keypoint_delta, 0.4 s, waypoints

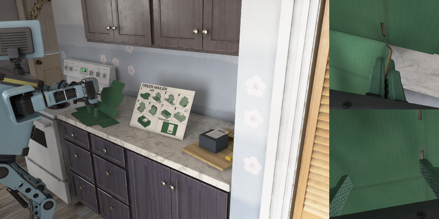R -543 727 1931, 1 100 0, 63 0 -78, 101. L -566 717 2116, 68 72 16, -38 16 91, 2. Base. Camera 765, -1 35 94, 100 3 0

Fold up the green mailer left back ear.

R490500516500500500500500500 L461499490500501496496503504 B500500500
